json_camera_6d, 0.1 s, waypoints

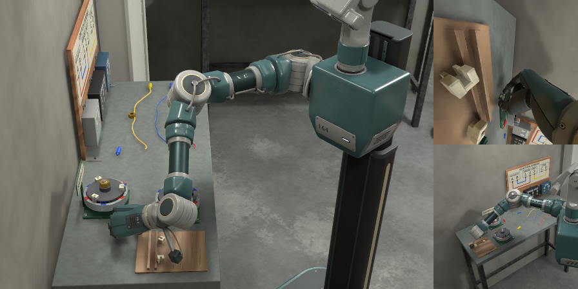R -236 210 1574, -26 12 96, -95 17 -28, 8, tips 15 31 125, 15 64 126, 6 44 74, -10 40 66, -21 39 60. Base. Camera 1063, 1 -83 -55
{"arm": {"position": [-0.236, 0.210, 1.574], "rotation": [0.202, 0.977, -0.073, -0.945, 0.175, -0.275], "gripper": 0.008, "thumb": [0.015, 0.031, 0.125], "index": [0.015, 0.064, 0.126], "middle": [0.006, 0.044, 0.074], "ring": [-0.010, 0.040, 0.066], "little": [-0.021, 0.039, 0.060]}, "base": [0.000, 0.000, 0.000]}

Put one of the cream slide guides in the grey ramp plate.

{"arm": {"position": [-0.236, 0.211, 1.575], "rotation": [0.200, 0.976, -0.087, -0.947, 0.170, -0.274], "gripper": 0.000, "thumb": [0.015, 0.035, 0.124], "index": [0.015, 0.059, 0.125], "middle": [0.006, 0.044, 0.074], "ring": [-0.010, 0.040, 0.066], "little": [-0.021, 0.039, 0.060]}, "base": [0.000, 0.000, 0.000]}
